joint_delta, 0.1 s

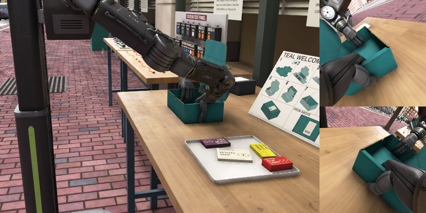R joints 50 19 -65 46 91 -74 -83, 513 -118 814, -14 -11 -98, -18 98 -8, 4, tips 13 30 104, 17 47 104, 3 46 103, -10 43 101, -23 46 91. L joints 67 26 -109 55 -44 50 98, 514 120 823, -16 1 -99, -4 100 1, 5, tips 13 -31 104, 18 -47 105, 3 -49 105, -11 -49 102, -23 -49 92. Torso joints 824. Base. Camera 55 -1273 1236, 24 93 -29, 97 -24 1

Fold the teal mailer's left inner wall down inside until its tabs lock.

R500496501487504495498496t500519492i500489495m501497499r500498499l500500500 L497501502497503503497495t501484494i499508497m500503499r500502499l500501500 B525472500
